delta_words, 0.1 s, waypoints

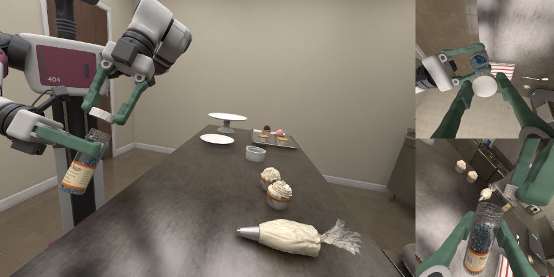R -204 141 350, 95 32 4, 17 -40 -90, 36. L -182 64 355, -26 86 -43, 96 29 -1, 41. Camera 318, 3 27 96, 100 -10 0

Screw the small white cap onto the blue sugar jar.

R right 1 away 1 ccw 1 close 6 L left 2 near 2 tipaway 0 close 5
